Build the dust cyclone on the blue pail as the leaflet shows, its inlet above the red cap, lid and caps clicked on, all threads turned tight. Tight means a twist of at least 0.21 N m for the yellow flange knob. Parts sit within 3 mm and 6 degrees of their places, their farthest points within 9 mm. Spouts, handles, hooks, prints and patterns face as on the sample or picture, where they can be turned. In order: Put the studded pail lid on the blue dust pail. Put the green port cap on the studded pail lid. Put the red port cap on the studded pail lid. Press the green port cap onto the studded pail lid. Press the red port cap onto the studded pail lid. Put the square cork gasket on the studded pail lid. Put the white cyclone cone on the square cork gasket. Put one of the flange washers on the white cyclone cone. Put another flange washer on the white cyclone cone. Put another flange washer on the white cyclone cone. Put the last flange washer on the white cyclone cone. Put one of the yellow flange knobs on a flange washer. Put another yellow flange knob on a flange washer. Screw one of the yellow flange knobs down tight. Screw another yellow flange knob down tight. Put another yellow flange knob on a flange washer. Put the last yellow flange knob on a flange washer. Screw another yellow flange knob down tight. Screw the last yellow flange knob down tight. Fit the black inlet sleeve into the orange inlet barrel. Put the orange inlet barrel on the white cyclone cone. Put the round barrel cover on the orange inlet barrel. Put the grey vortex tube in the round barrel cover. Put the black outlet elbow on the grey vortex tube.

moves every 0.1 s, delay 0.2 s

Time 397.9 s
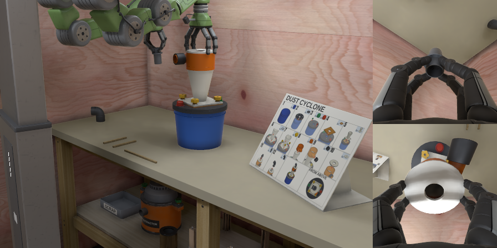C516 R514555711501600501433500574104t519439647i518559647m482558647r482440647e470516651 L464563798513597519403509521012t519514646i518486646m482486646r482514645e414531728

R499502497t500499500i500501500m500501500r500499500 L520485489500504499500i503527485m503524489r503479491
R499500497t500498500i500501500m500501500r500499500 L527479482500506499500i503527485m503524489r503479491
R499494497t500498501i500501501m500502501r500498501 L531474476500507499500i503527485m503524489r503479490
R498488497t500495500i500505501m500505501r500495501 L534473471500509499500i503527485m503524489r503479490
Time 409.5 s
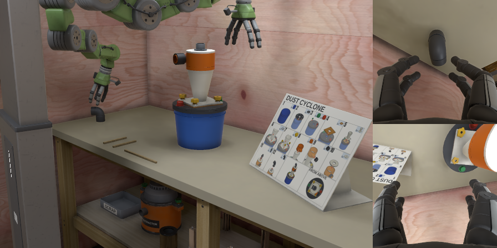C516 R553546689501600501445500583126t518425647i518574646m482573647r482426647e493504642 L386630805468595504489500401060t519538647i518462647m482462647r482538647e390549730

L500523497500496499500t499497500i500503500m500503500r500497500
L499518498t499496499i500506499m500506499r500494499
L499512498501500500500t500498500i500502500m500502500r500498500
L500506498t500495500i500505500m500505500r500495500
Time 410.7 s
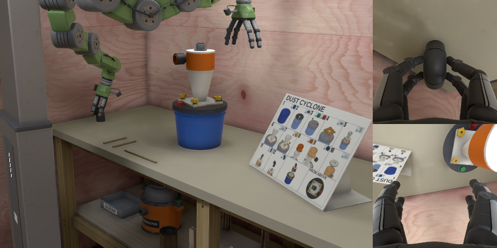C516 R553546689501600501445500583126t518425647i518574646m482573647r482426647e493504642 L386643804468595500500500400039t518527647i518472647m482472647r482528647e391551735

L500495498t500472488i500539481m500539481r500461482
L500490498i500538482m500538482r500463483
L500483498t500474489m500537483
L502477498500501500500r500464484
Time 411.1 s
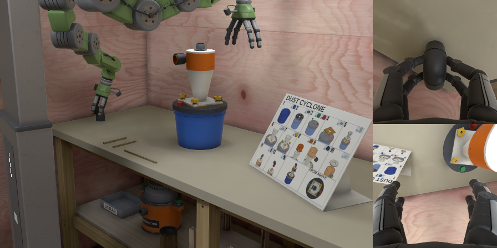C516 R553546689501600501445500583126t518425647i518574646m482573647r482426647e493504642 L386642804468595500500500400035t518525646i518474646m482474646r482525645e391551734

L509475496499504499500
L518474493497509498500
L528471489496514498500
L536469486495517497500
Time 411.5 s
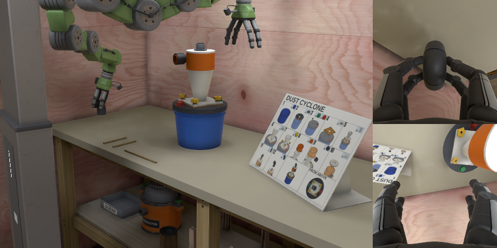C516 R553546689501600501445500583126t518425647i518574646m482573647r482426647e493504642 L389633803469595501496499400035t518525646i518474646m482474646r482525645e391549732

L540468484494520496500
L540468484494521496500
L540468483495522496500
L540468482495522496500
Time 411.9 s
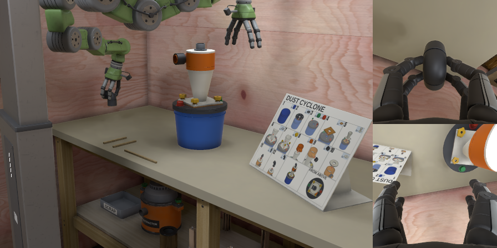C516 R554546689501600501445500583126t518425647i518574646m482573647r482426647e493504642 L407618796474597502465492407035t518525646i518474646m482474646r482525645e396543724

L540468481495522496500
L539468481495522496500
L539467480496522496500
L539467479497522495500
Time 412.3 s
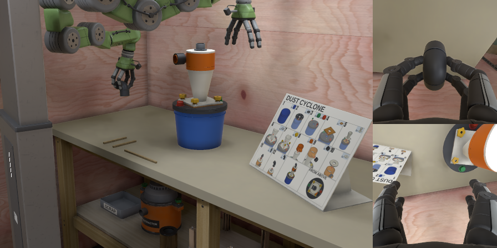C516 R553546689501600501445500583126t518425647i518574646m482573647r482426647e493504642 L425605789481598503436490424035t518525646i518474646m482474646r482525645e400538719

L538468478497523495500
L538467478497523496500
L538467477498522496500
L537467477499522496500
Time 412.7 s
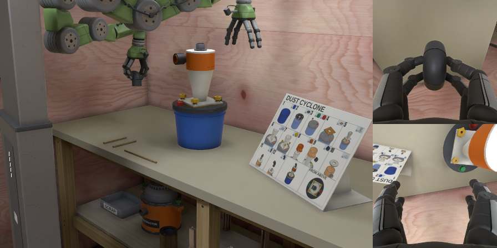C516 R553546689501600501445500583126t518425647i518574646m482573647r482426647e493504642 L442591780488599505413492451035t518525646i518474646m482474646r482525645e404533714

L536467476499523496500
L535467475499523496500
L535468474500522496500
L535468474501522496500
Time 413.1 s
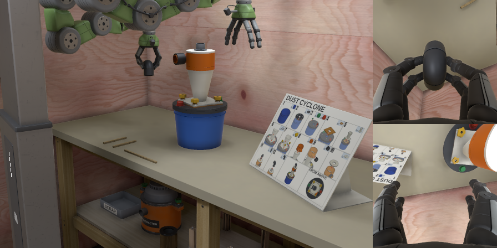C516 R554546689501600501445500583126t518425647i518574646m482573647r482426647e493504642 L456579772495600507402497479035t518525646i518474646m482474646r482525645e407529711

L534468473501522496500
L533467472501521496500
L532469471502521496500
L532470470502521496500
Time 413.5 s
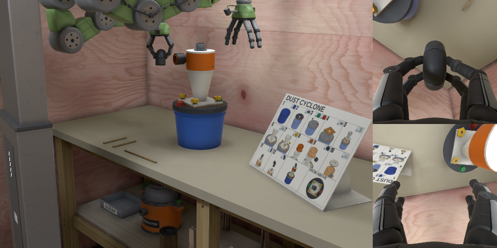C516 R554546689501600501445500583126t518425647i518574646m482573647r482426647e493504642 L474563759504600509401503516035t518525646i518474646m482474646r482525645e413522706

L533469469503521497500
L532470469504521497500
L531471467504521496500
L531471466504520496500
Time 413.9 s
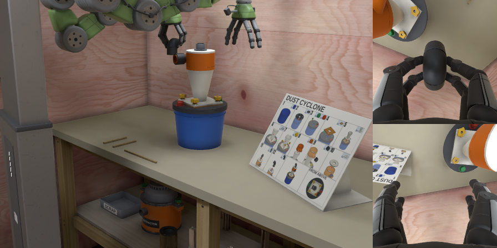C516 R554546689501600501445500583126t518425647i518574646m482573647r482426647e493504642 L487551748511599511410505543035t518525646i518474646m482474646r482525645e417518703

L530472465504520496500
L530473464505520496500
L529475463506519497500
L528478462506518497500
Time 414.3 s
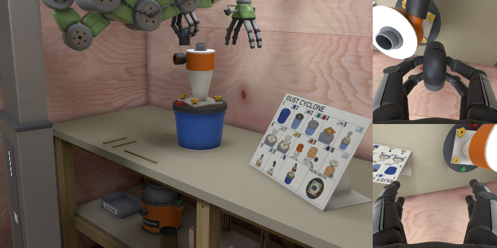C516 R554546689501600501445499583126t518425647i518574646m482573647r482426647e493504642 L501540733520597512428506569035t518525646i518474646m482475646r482524645e424513699

L526484463505516497500
L521490467504514497500
L513498477503510497500
L506505487502505498500
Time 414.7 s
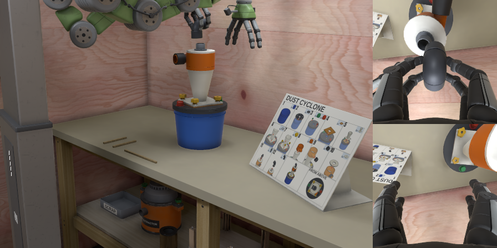C516 R554546689501600501445499583126t518425647i518574646m482573647r482426647e493504642 L514531717527595514448502585035t518525646i518474646m482475646r482524645e431510692

L502504495
hold
hold
L498500500
